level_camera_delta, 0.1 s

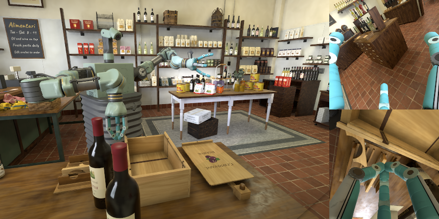R -200 308 686, 3 99 -15, 19 -15 -97, 0, tips 0 -7 147, 7 4 147, -6 4 147. L 292 25 1196, 88 7 -47, -47 -1 -88, 142, tips 0 82 147, 71 -41 147, -71 -41 147. Base. Camera 1282, 0 27 96, 100 0 0

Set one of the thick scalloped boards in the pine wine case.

R458533486511495503500t500505498i495497497m505496497 L500500500500500500500 B500500500
